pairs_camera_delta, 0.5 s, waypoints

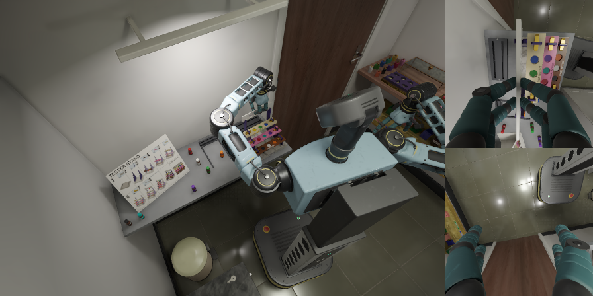R 774 -82 1031, 7 58 81, -96 27 -10, 112, tips 19 -66 131, 19 66 131, -19 66 131, -19 -66 131. L 184 -196 1164, 3 53 85, 50 72 -47, 0, tips 18 7 129, 19 -7 130, -19 -7 129, -19 7 129. Base. Camera 1061, -8 -58 -81

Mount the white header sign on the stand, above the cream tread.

R: position x=+0 y=+0 z=+0 thumb thumb_x=+0 thumb_y=+0 thumb_z=+0 index index_x=+0 index_y=+0 index_z=+0 middle middle_x=+0 middle_y=+0 middle_z=+0 ring ring_x=+0 ring_y=+0 ring_z=+0 | L: position x=+1 y=+11 z=+16 thumb thumb_x=+0 thumb_y=-25 thumb_z=-16 index index_x=+0 index_y=+38 index_z=-32 middle middle_x=+0 middle_y=+38 middle_z=-32 ring ring_x=+0 ring_y=-38 ring_z=-32 | base forward=+0 left=+0 turn_left=+0.0
